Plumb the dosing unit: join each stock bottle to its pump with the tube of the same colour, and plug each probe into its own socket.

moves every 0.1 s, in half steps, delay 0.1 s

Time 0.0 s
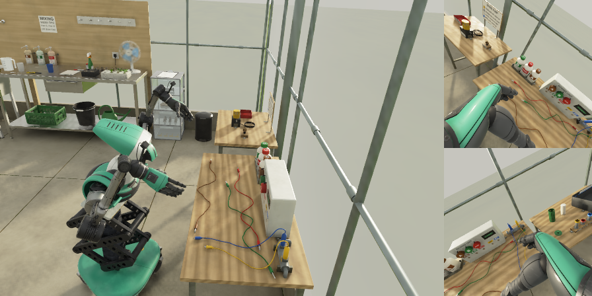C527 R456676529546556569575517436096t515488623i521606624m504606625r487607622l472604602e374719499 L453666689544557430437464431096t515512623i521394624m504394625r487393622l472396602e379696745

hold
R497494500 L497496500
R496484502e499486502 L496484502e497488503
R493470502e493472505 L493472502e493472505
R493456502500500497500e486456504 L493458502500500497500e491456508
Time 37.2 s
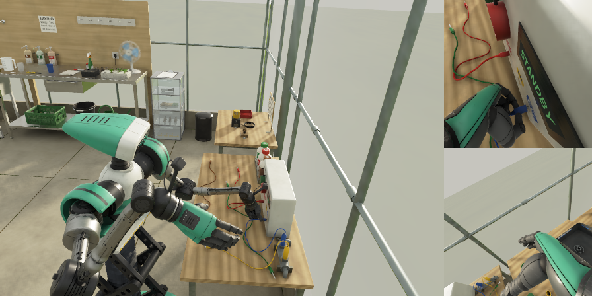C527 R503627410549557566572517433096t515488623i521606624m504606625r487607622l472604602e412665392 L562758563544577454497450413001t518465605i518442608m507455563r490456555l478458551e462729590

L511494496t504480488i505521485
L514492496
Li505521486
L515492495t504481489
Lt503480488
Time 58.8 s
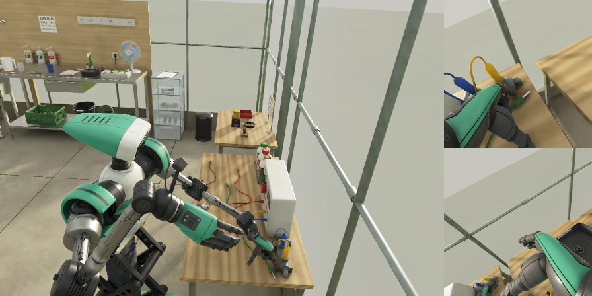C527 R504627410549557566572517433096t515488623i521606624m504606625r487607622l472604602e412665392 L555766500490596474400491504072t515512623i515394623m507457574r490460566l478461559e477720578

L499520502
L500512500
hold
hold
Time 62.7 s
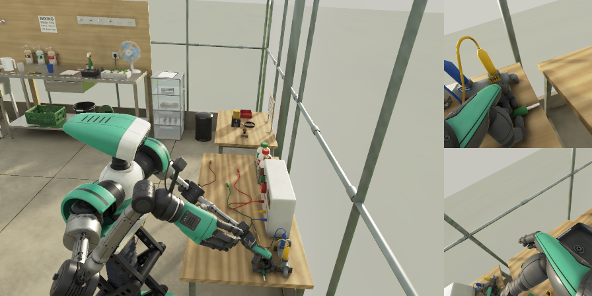C527 R504627410549557566572517433096t515488623i521606624m504606625r487607622l472604602e412665392 L557775497502593464400500496010t518471606i518435607m507456575r490460567l479461559e473724576

hold
Lt500496501i500504501
L500502500
Li500505500
Lt500497500i501505500
Li501505500
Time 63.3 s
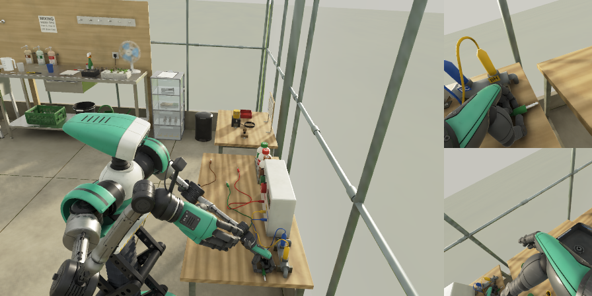C527 R504627410549557566572517433096t515488623i521606624m504606625r487607622l472604602e412665392 L556775496502593464400500496005t518468606i518439608m507456575r490460567l479461559e472724576

Lt500497498i501505497m500500499r500500499
Lt501484491i503516489m500500497r500500497l500500498
Lt504473481i506524479l501500497
Lt504471479i506526478m500500497r500500497
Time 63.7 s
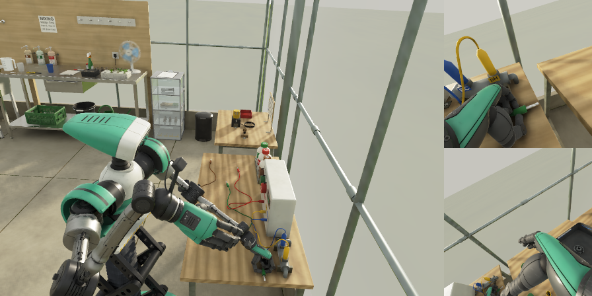C527 R504627410549557566572517433096t515488623i521606624m504606625r487607622l472604602e412665392 L557775496502593464400500496002t518466605i519442607m507456573r490460565l478461558e472724576

Lt504473482i506525482m500500497r500500497l501499497
Lt503477487i505522486m500500497r500500497
Lt502482490i504519489m500500497r500500497l500500498
Lt501486492i503516491m500500497r500500497l500500498
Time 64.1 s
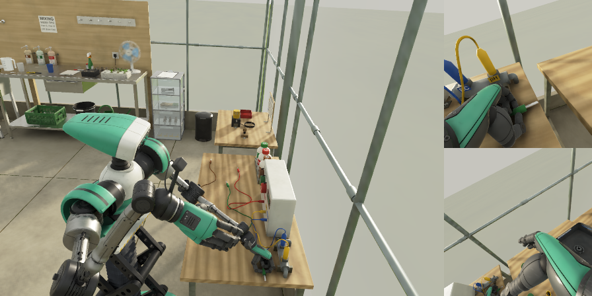C527 R504627410549557566572517433096t515488623i521606624m504606625r487607622l472604602e412665392 L557775496502593464400500496001t518465605i518442607m507456569r490460561l479460555e472724576

Lt501487493i503515492m500500497l500500498
L500500500m500500497r500499497l500499498
L500494500t502485491i503516490m500500497l500499498
L499484504m500500497e508494509
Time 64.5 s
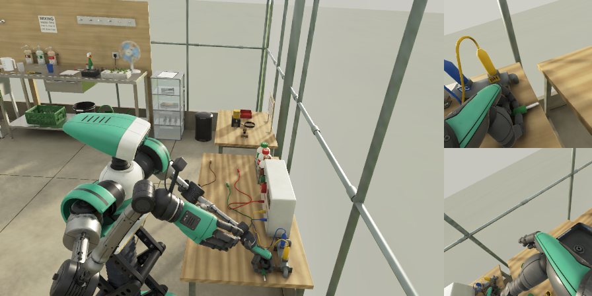C527 R504627410549557566572517433096t515488623i521606624m504606625r487607622l472604602e412665392 L557775496502593464400500496001t518465605i519442608m507456565r490459558l479460552e472724576

L499470507500498500500t501486492i503515491m500499498r499499499l500499499
L491458519500494500500t501486493l500499499
L484446537499488502500r500499499
L475442563497480503500
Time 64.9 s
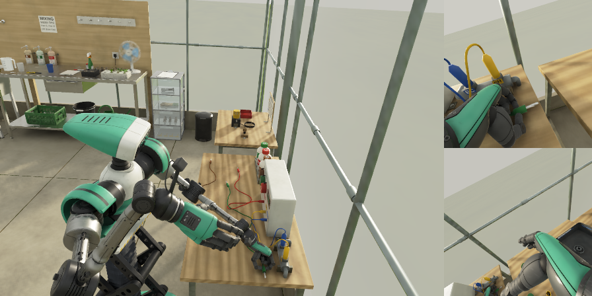C527 R504627410549557566572517433096t515488623i521606624m504606625r487607622l472604602e412665392 L556769499503593464400500493002t518465605i519442608m507455563r490459557l478458551e472724581

L468442586497472503500t502483491i504518489r500498499
L462448605497466503500t502480488i504520486
L462452615495462503500t503477485i505523483e461492585
L464458622495460503500t504474482i506525480e460486587
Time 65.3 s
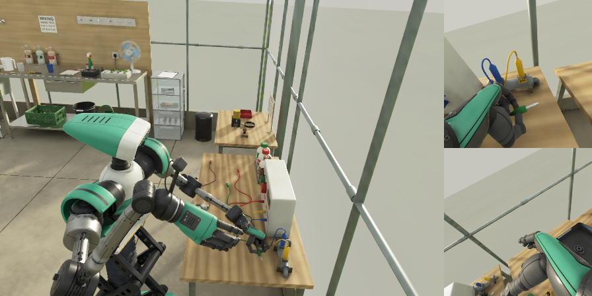C527 R504627410549557566572517433096t515488623i521606624m504606625r487607622l472604602e412665392 L551759514508593463403499477002t518465605i518442607m507455563r490457556l478458551e468724591

L467462624495458503500t504472480i506527478e458482583
L471470628496456505500t505471478i507527477e456480576
L475474629495456506500t504471478e454474571
L479480632495456506500i507528476e454468569
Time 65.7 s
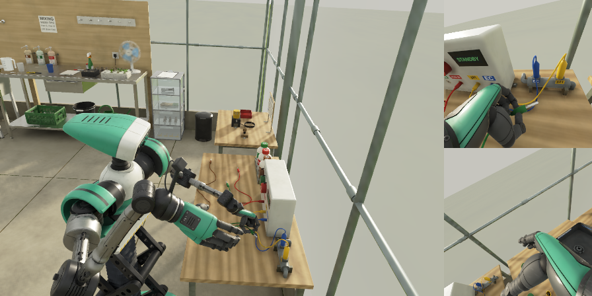C527 R504627410549557566572517433096t515488623i521606624m504606625r487607622l472604602e412665392 L544751538517591463413496450001t518465605i519442607m507455563r490457556l478458551e459721608

L481486632495454503500e454466563
L486492633496454505500
L490496634496454505500
L494502635496454505500
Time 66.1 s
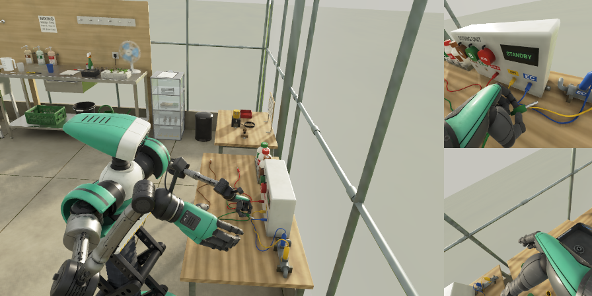C527 R504627410549557566572517433096t515488623i521606624m504606625r487607622l472604602e412665392 L540748567527590467436491424001t518464605i518442607m507455563r490457556l478458551e447713623

L500510635495452503500
L506516634495452503500e467490519
L510524633495454503500e475496510
L514528628496456505500e486500504
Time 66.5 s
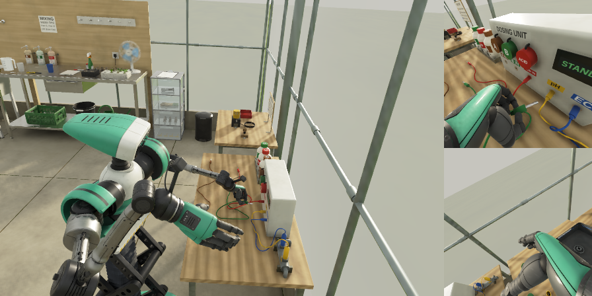C527 R504627410549557566572517433096t515488623i521606624m504606625r487607622l472604602e412665392 L540750594535590473463487408001t518464605i518442607m507455563r490457556l478458551e440711627

L519534619496458505500e498506496
L522532603497464503500e509506492
L523528581497470500500e516506490
L522518554500480500500
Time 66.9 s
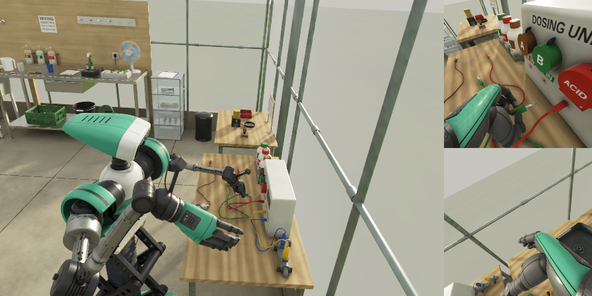C527 R504627410549557566572517433096t515488623i521606624m504606625r487607622l472604602e412665392 L543756615538590479486483402001t518464605i518442607m507455563r490457556l478458551e440711626

L519512530500488500500
L515504513t504475482i507527479
L510500504t503478485i506524482m500499499r500500499
Lt502482489i505521486m500499498r500499498l500499499
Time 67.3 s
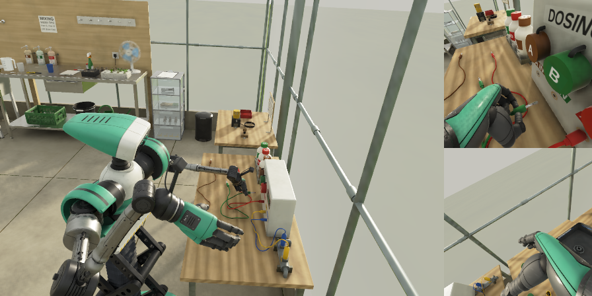C527 R504627410549557566572517433096t515488623i521606624m504606625r487607622l472604602e412665392 L547758622540590483496483402001t518464605i518442607m507455563r490457556l478458551e443712625

Lt501485492i504517489
Lt501487494i503515491r500499499
Lt501487493m500500501r500500501l500501500
hold
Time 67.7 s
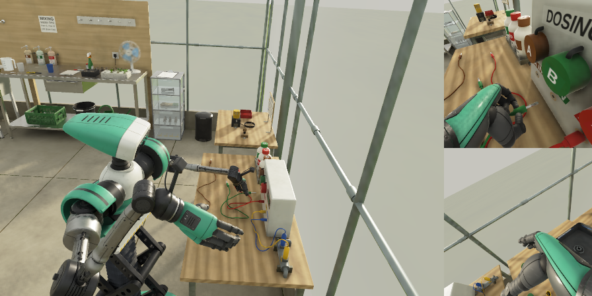C527 R504627410549557566572517433096t515488623i521606624m504606625r487607622l472604602e412665392 L548758622540590483496483402002t518465606i518442608m507454561r490456554l478457550e444712624

hold
hold
L503500500
L508502499
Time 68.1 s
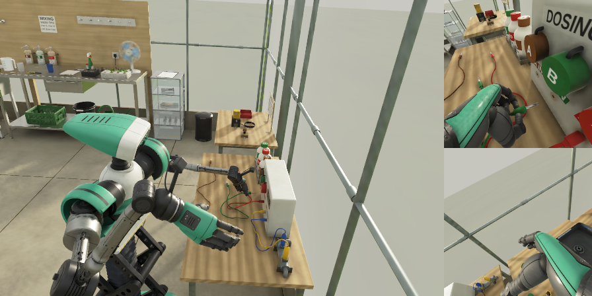C527 R504627410549557566572517433096t515488623i521606624m504606625r487607622l472604602e412665392 L548758622540590483496483402002t518466606i519442608m507454562r490456555l478458550e444712624

L518502500
L527502502
L533502502
L531504501
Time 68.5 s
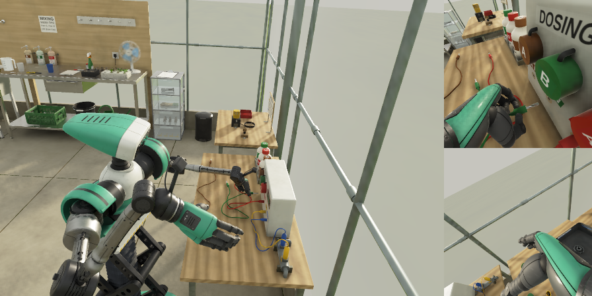C527 R504627410549557566572517433096t515488623i521606624m504606625r487607622l472604602e412665392 L553759622540590483496483402002t518466606i519442608m507454562r490456555l478458550e448713622

L523502501
L513500500
L506500500
hold
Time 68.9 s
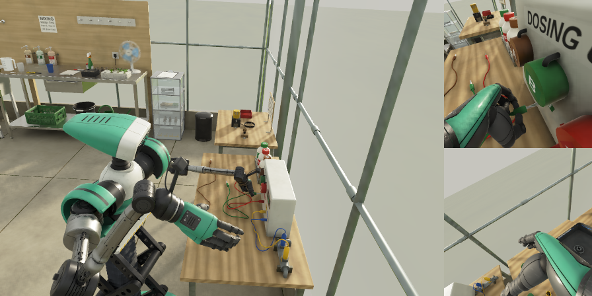C527 R504627410549557566572517433096t515488623i521606624m504606625r487607622l472604602e412665392 L556760622540590483496483402002t518466606i519442608m507454562r490456555l478458550e451713621

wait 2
L502498501
L503498503
L507498504
L510498501
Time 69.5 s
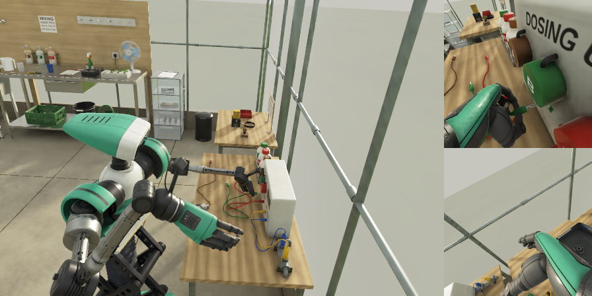C527 R504627410549557566572517433096t515488623i521606624m504606625r487607622l472604602e412665392 L557760623540590483496483402002t518466606i519442608m507454562r490456555l478458550e452713620

L510496498
L508494497
L508496497
L508494497
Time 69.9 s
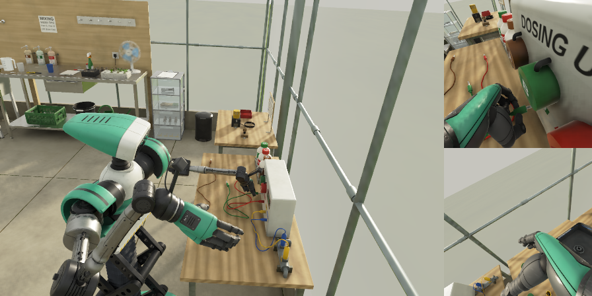C527 R504627410549557566572517433096t515488623i521606624m504606625r487607622l472604602e412665392 L558759623540590483496483402002t518466606i519442608m507454562r490456555l478458550e453713619

L508496497
L510496498t503484492i503516490m500501500l501500501
L511498499t503481489i504519487
L511498499t504478486i505521484
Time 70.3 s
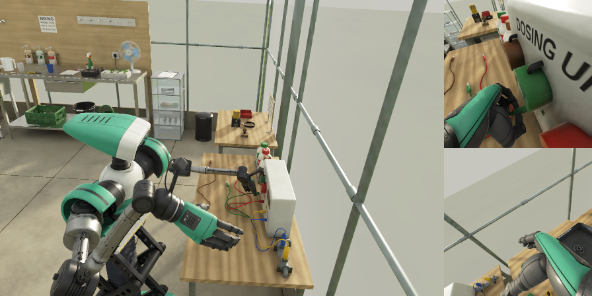C527 R504627410549557566572517433096t515488623i521606624m504606625r487607622l472604602e412665392 L560758622540590483496483402002t518466606i518442608m507455562r490456555l478458550e456713618

L511498499t504475484i506523482r500501500
L500498500t505472480i507526478
hold
L496500502
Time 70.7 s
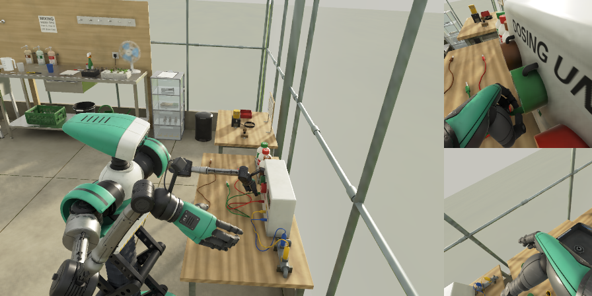C527 R503627410549557566572517433096t515488623i521606624m504606625r487607622l472604602e412665392 L561758622540590483496483402001t519465606i518442607m507455562r490457556l478458551e456713618

hold
hold
hold
L499498502500498497500t504471478i507528476
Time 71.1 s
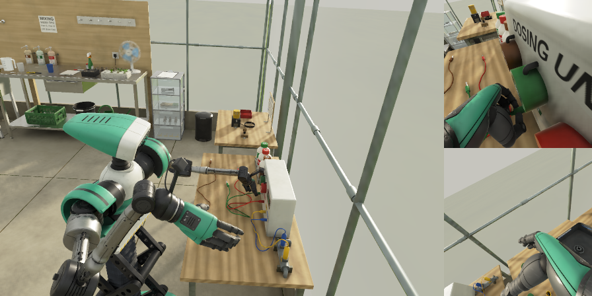C527 R504627410549557566572517433096t515488623i521606624m504606625r487607622l472604602e412665392 L561758622540590483495483402001t519465606i518442607m507455562r490457556l478458551e456713618

L500498500499496486500
L503498500498494477500
L506498500498496472500
L508498499499496473500
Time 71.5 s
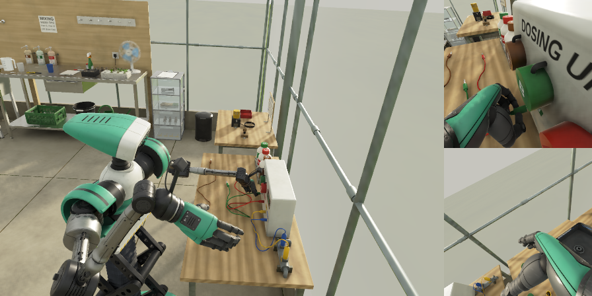C527 R504627410549557566572517433096t515488623i521606624m504606625r487607622l472604602e412665392 L561759622551585483496483402001t518464606i518442608m507455562r490457556l478458551e452715619

L511498499498496475500
L514496499498496475500
L515496497499496480500t505470476i508530475
L517498499499498489500
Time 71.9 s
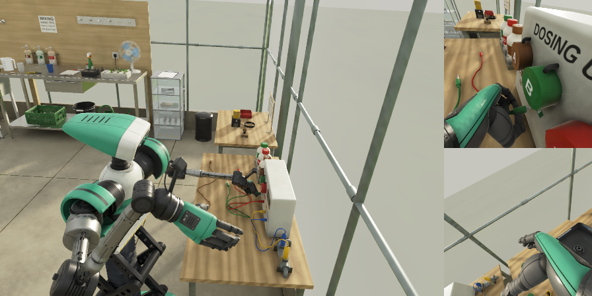C527 R504627410549557566572517433096t515488623i521606624m504606625r487607622l472604602e412665392 L563759622563576485496483402001t517464606i518441608m507455562r490457556l478458551e448718618

L520496499
L521496500500500497500
L525498498
L527498499
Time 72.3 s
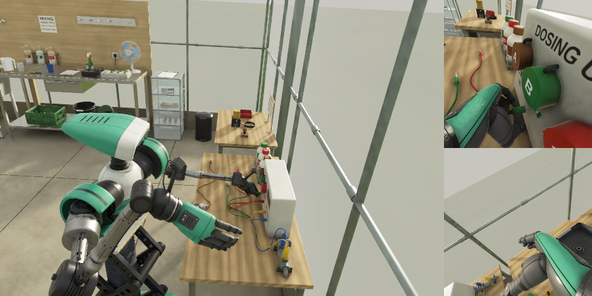C527 R503627410549556566572516433096t515488623i521606624m504606625r487607622l472604602e412665392 L564758621565575485497483401000t515463605i518440608m507455562r490457556l478458551e449719617

L530498499
L530500499t507472478
L530500499
L528500498
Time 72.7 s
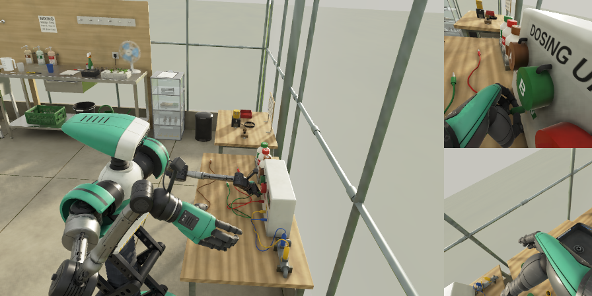C527 R503627410549556566572517433096t515488623i521606624m504606625r487607622l472604602e412665392 L567758621565575485497483401000t514463604i518440608m507455562r490457556l478458551e451719615

L528500498
L533500499
L531500501
hold
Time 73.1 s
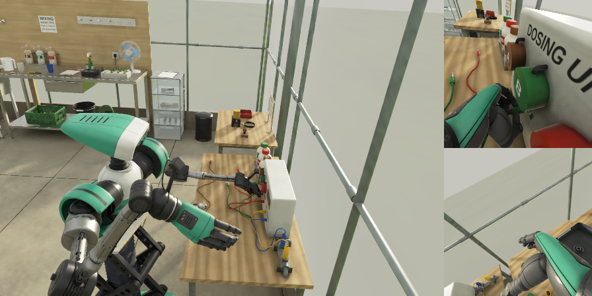C527 R502627410549556566572516433096t515488623i521606624m504606625r487607622l472604602e412665392 L568758621565575486498483401000t513463604i518440608m507455562r490457555l478458551e452719614

hold
hold
hold
L518502500e507492504
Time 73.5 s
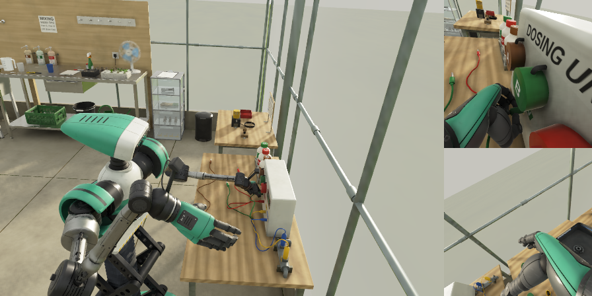C527 R502627410549556566572516433096t515488623i521606624m504606625r487607622l472604602e412665392 L568758621565575486498483401000t513462604i518440608m507455561r490457555l478458551e453719614

L510502501
L500502500
L493502499
L493502499
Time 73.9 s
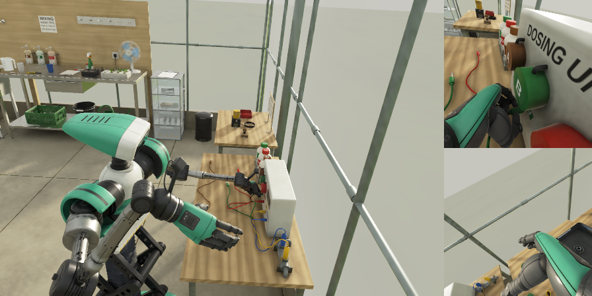C527 R504627410549557566572517433096t515488623i521606624m504606625r487607622l472604602e412665392 L567758621565574485497483401000t514462604i518439608m507455562r490457556l478458551e451718616

hold
hold
hold
hold
L494500500t507475481i507530477m500500501r499500501l500500501
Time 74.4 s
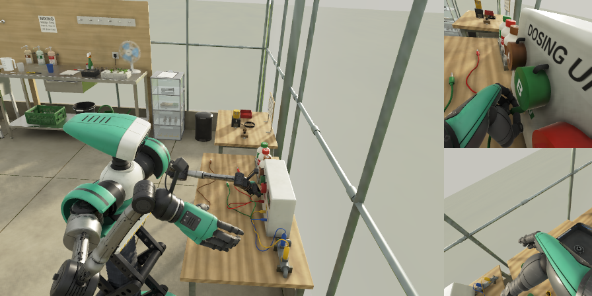C527 R504627410549557566572517433096t515488623i521606624m504606625r487607622l472604602e412665392 L567758621565574485496483402000t515462605i518439608m507455562r490457556l478458551e451718616

Lt505487493i504518489m500501505r500501504l500500503
L493498502t503504501i500501498m499499508r500503509l500501505
Lt502511501i499493499m499501510r500502506l501502504
L493496502t501511501i499492499m500502505r500501504l500501503
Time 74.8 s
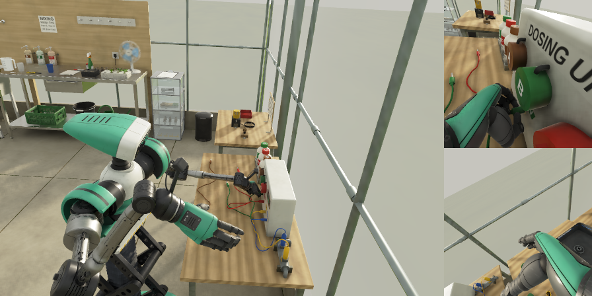C527 R504627410549557566572517433096t515488623i521606624m504606625r487607622l472604602e412665392 L567758621565575485496483402003t517465606i518439608m506455568r490459561l478459554e450718617

L493494499t500509501i499492500m500501505r500500504l500500503
L486486498t500503501i500498500m500500504r500500504l500500502
L474476493501502498500t500499500m500499502r500500505
L460466476504506495500r500500502l500500501
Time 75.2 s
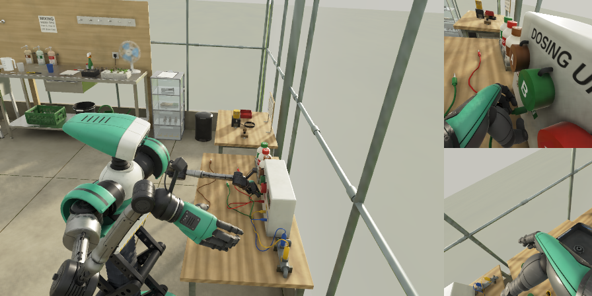C527 R504627410549557566572517433096t515488623i521606624m504606625r487607622l472604602e412665392 L565757621565574485496483402016t517475607i517431608m506457574r490460565l478460558e449718618

L450462454505510494500i500501500r499500500l500500501e455494525
L444462428508514491500r500500499l501501502e453498520
L442464408510516488500r500500499e455502512
L440468392509518487500e461508503
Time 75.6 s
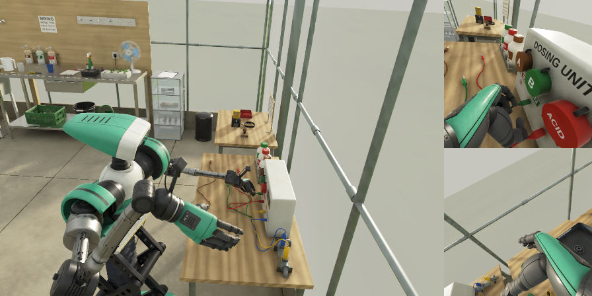C527 R504627410549557566572517433096t515488623i521606624m504606625r487607622l472604602e412665392 L556749613567572484490487401014t517473606i517433608m506456574r490460567l478460559e441717622

L439468384510520485500r500500499e467508498
L437472383512520486500e474510496
L439472381513520485500e482512493
L439470384512520486500e491514489
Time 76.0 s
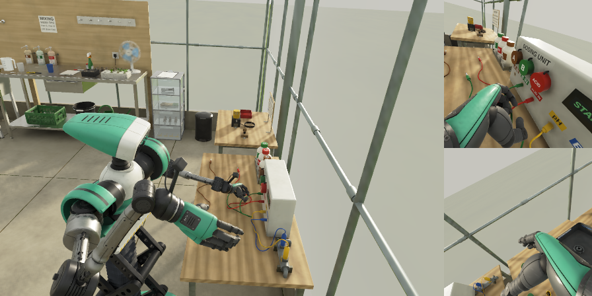C527 R504627410549557566572517433096t515488623i521606624m504606625r487607622l472604602e412665392 L544743591571567480477496403013t517473606i517433608m506456574r490460566l479461560e434718622

L439470384512520486500e497518485
L439470384510520485500e504520480
L439472384512520484500e508526472
L441470385512520484500e512530465
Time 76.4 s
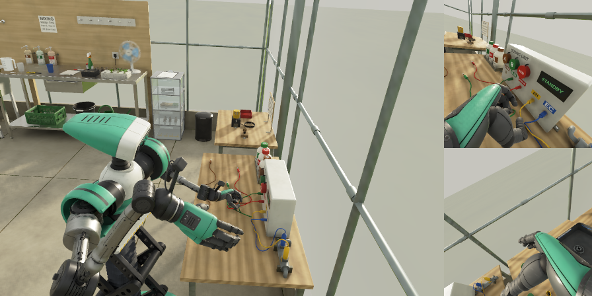C527 R504627410549557566572517433096t515488623i521606624m504606625r487607622l472604602e412665392 L532737568575562476464507407014t517473606i517433608m506456574r490460566l479461560e433722619

L441470385512520486500e514534456
L442470387512520486500e515536449
L442472389512520486500e513538445
L445474395510520485500e510536443
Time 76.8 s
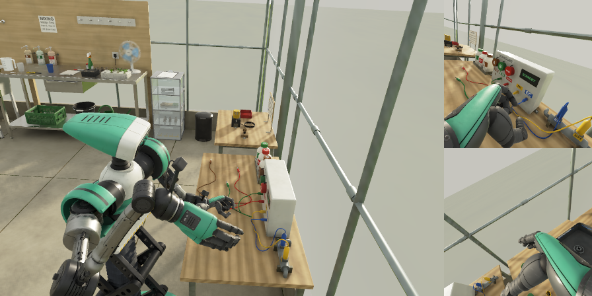C527 R504627410549557566572517433096t515488623i521606624m504606625r487607622l472604602e412665392 L519729541578556470452521415014t517473606i517433608m506456574r490460566l479461560e436730607

L452476403509518487500e510532443
L459480419508516491500e509524450
L467484437507512492500e508516460
L480488459504508495500
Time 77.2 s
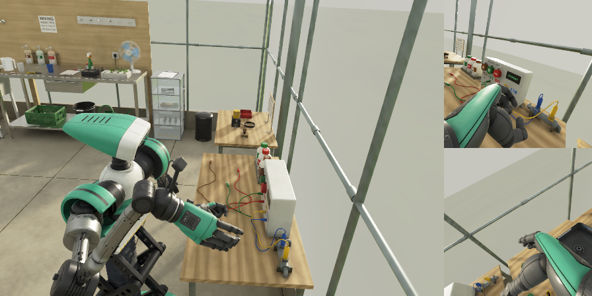C527 R504627410549557566572517433096t515488623i521606624m504606625r487607622l472604602e412665392 L511725524578552465446529421014t517473606i517433608m506456574r490460566l479461560e438735599

L488494477503504497500
L495498490
hold
hold
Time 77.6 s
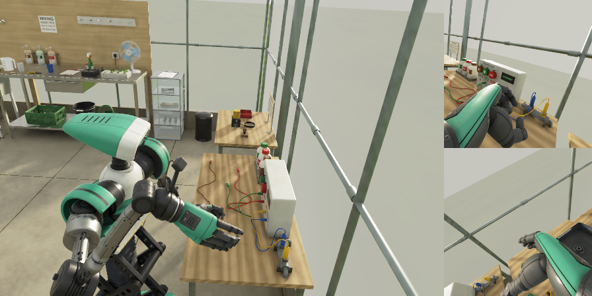C527 R504627410549557566572517433096t515488623i521606624m504606625r487607622l472604602e412665392 L508723518578551464444533424014t517473606i517433608m506456574r490460566l479461560e439737594

hold
B499502501
B498507504
B495515508
B492524513
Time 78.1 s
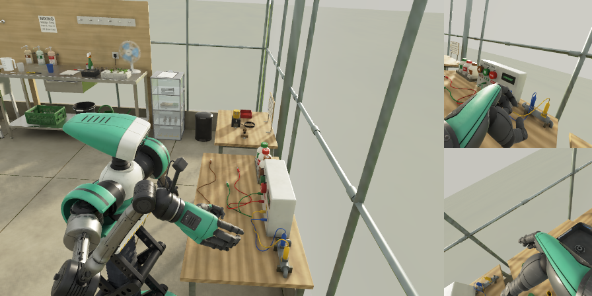C527 R504628411549556567572517433096t515488623i521606624m504606625r487607622l472604602e412665393 L508723520578551464444533424014t517473606i517433608m506456574r490460566l479461560e438737596

B489532517
L501500508498502499500 B487539521
B485545524
B483550526
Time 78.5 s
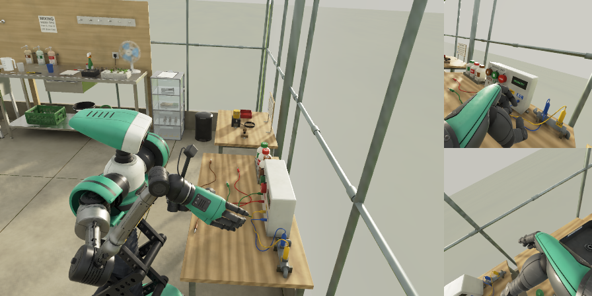C527 R510627435544556570576517438096t515488623i521606624m504606625r487607622l472604602e419665411 L507723543580551468448533421014t517473606i517433608m506456574r490460566l479461560e433736616

L499498502 B482553528
B481554529
B481555530
B481554529
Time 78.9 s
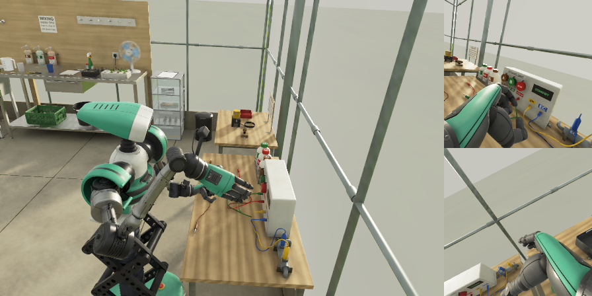C527 R515627467539557573581517444096t515488623i521606624m504606625r487607622l472604602e427665436 L503723575583550475455533417014t517473606i517433608m506456574r490460566l479461560e424736641

B482553528
B483549527
B485544524
B487538521
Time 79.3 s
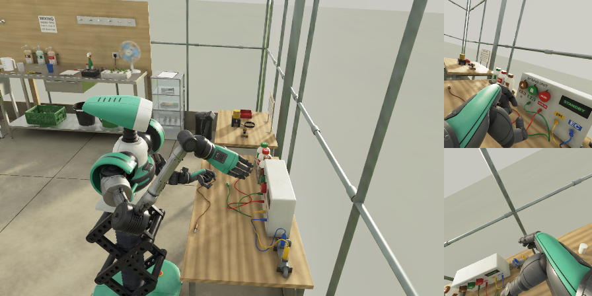C527 R517627494534557575585517449096t515488623i521606624m504606625r487607622l472604602e431665454 L499723601584550480460532414014t517473606i517433608m506456574r490460566l479461560e416736658

B490532517
B492524513
B495516508
hold
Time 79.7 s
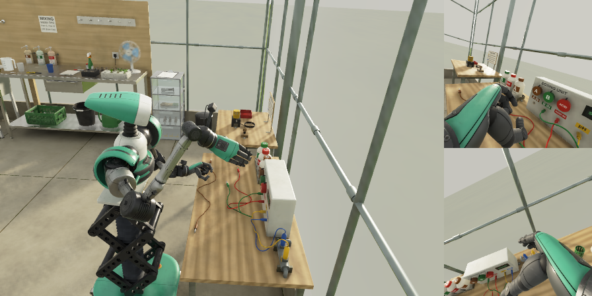C527 R518627513530557576587516453096t515488623i521606624m504606625r487607622l472604602e434665471 L494723619585550484464532412014t517473606i517433608m506456574r490460566l479461560e407736674

hold
hold
hold
hold
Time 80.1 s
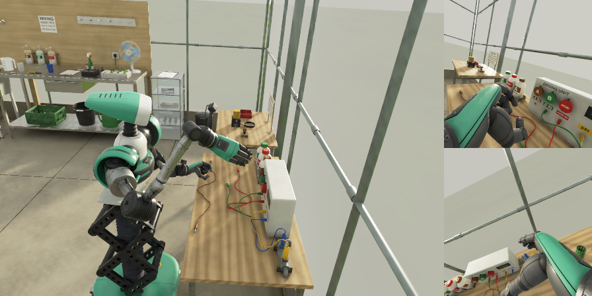C527 R518627512530556577587517453096t515488623i521606624m504606625r487607622l472604602e434665471 L494723618585550484464533412014t517473606i517433608m506456574r490460566l479461560e407736675

hold
hold
hold
hold
